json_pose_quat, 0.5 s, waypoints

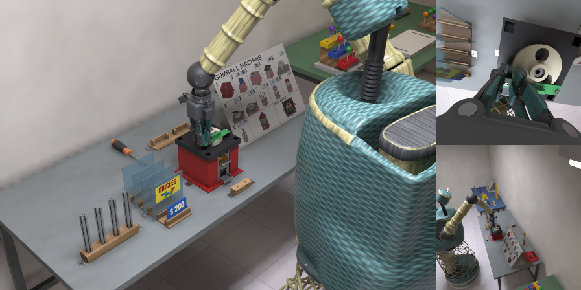R 603 125 184, 3 0 -100, 8 -100 1, 16. Base. Camera -712 978 1191, 68 -48 -55, -58 -82 0
{"arm": {"position": [0.603, 0.125, 0.184], "rotation": [0.002, 0.999, 0.039, 0.013], "gripper": 0.016}, "base": [0.000, 0.000, 0.000]}

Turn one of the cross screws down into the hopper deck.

{"arm": {"position": [0.594, 0.136, 0.184], "rotation": [-0.007, 0.814, 0.581, 0.009]}, "base": [0.000, 0.000, -0.001]}
